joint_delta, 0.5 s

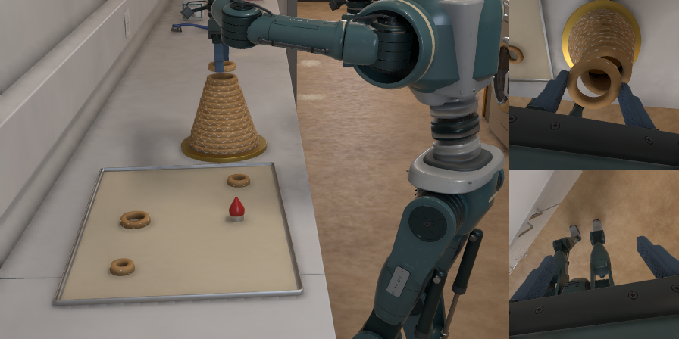R joints 98 50 -82 133 -77 97 -96, 314 -161 221, 0 0 -100, 0 -100 0, 110. L joints 95 20 -82 68 -90 101 75, 558 112 232, 0 1 -100, 45 -90 -1, 67. Torso joints 482. Base. Camera -583 1612 689, 53 -76 -37, -82 -57 -1

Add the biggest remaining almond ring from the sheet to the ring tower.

L490466493453488482486498 B500500500
